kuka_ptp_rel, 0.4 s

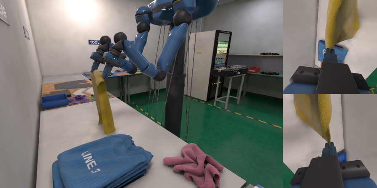R joints -15 19 119 -7 -110 -79, 565 -116 1141, 47 0 -88, 88 -1 47, 5. L joints -14 19 119 -7 -110 -80, 564 119 1141, 47 0 -88, -88 0 -47, 4. Torso joints 796. Base. Camera 830 895 1278, -52 -80 -29, -84 55 -1

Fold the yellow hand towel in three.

R: PTP_REL {A1 1.49, A2 6.53, A3 -8.13, A4 0.38, A5 3.58, A6 -1.11}
R: GRIP(3.3)
L: PTP_REL {A1 1.61, A2 6.43, A3 -8.15, A4 0.61, A5 3.95, A6 -1.08}
L: GRIP(3.8)
